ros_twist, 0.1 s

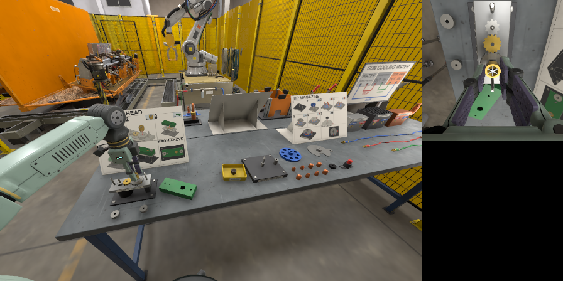R 687 169 110, 0 -1 -100, 100 -6 0, 23. Base. Camera 241 -23 534, 79 -22 -57, -26 -96 0

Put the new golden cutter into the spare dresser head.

twist: {linear: {x: 0.002, y: -0.002, z: -0.010}, angular: {x: 0.00, y: 0.00, z: 0.04}}
gripper: {position: 0.018}
cmd_vel: {linear: {x: 0.000, y: 0.000}, angular: {z: 0.00}}
